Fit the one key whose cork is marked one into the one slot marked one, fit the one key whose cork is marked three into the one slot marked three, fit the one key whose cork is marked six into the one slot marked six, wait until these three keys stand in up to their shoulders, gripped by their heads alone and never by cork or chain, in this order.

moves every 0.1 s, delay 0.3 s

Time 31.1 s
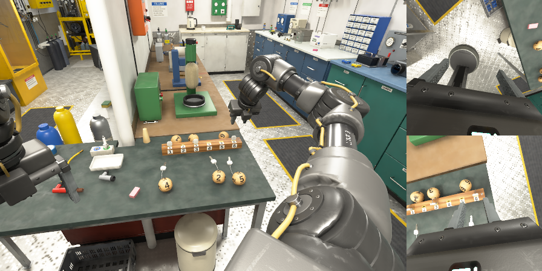C534 R536609444492586550599500516040e582559366 L434578303500600500558500581110e432489237

hold
hold
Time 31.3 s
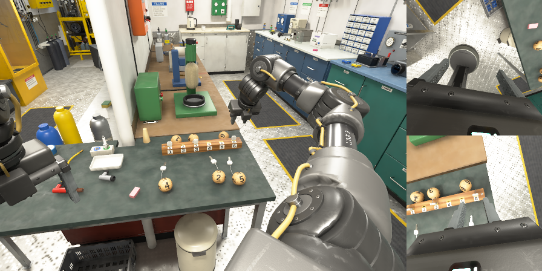C534 R536609444492586550599500516040e582559366 L434578303500600500558500581110e432489237

done
